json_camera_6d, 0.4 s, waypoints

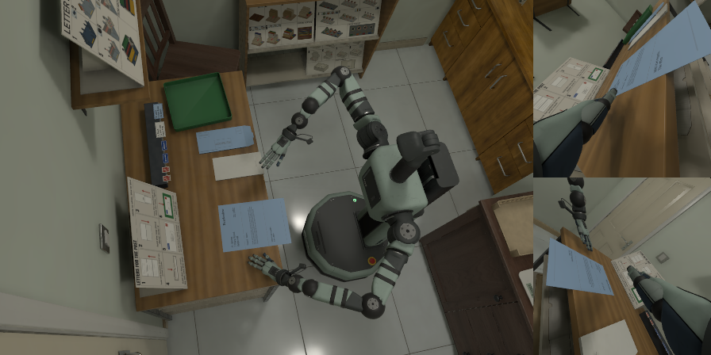R 37 -76 1794, -30 59 75, -58 51 -63, 24, tips 47 87 62, 23 120 81, 4 127 88, -15 122 81. L 2 386 1761, -24 26 94, 80 59 4, 24, tips 46 -87 62, 22 -119 84, 4 -129 86, -15 -120 84. Base. Camera 2589, 7 -37 -93
{"right": {"position": [0.037, -0.076, 1.794], "rotation": [0.754, 0.629, -0.189, -0.585, 0.512, -0.630], "gripper": 0.024, "thumb": [0.047, 0.087, 0.062], "index": [0.023, 0.120, 0.081], "middle": [0.004, 0.127, 0.088], "ring": [-0.015, 0.122, 0.081]}, "left": {"position": [0.002, 0.386, 1.761], "rotation": [0.546, -0.761, 0.350, 0.803, 0.595, 0.041], "gripper": 0.024, "thumb": [0.046, -0.087, 0.062], "index": [0.022, -0.119, 0.084], "middle": [0.004, -0.129, 0.086], "ring": [-0.015, -0.120, 0.084]}, "base": [0.000, 0.000, 0.000]}

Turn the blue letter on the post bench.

{"right": {"position": [0.037, -0.075, 1.794], "rotation": [0.754, 0.629, -0.189, -0.585, 0.511, -0.630], "gripper": 0.000, "thumb": [0.043, 0.065, 0.073], "index": [0.014, 0.065, 0.108], "middle": [0.003, 0.058, 0.100], "ring": [-0.012, 0.071, 0.101]}, "left": {"position": [0.002, 0.387, 1.761], "rotation": [0.545, -0.761, 0.351, 0.803, 0.595, 0.041], "gripper": 0.024, "thumb": [0.047, -0.087, 0.062], "index": [0.023, -0.121, 0.081], "middle": [0.004, -0.128, 0.086], "ring": [-0.015, -0.123, 0.081]}, "base": [0.000, 0.000, 0.000]}
